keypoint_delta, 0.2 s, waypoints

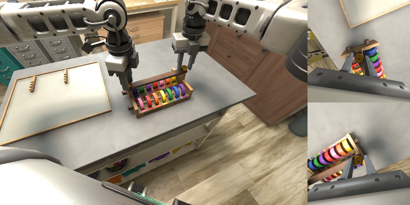R 120 309 421, 0 100 0, 99 0 14, 32. L -91 309 328, 0 100 0, 19 0 98, 32. Base. Head 18 52. Camera 430, 0 79 62, 100 0 0

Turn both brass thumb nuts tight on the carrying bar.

R500500500515500502485500498 L500500500497500485503500515 B500500500 E500500
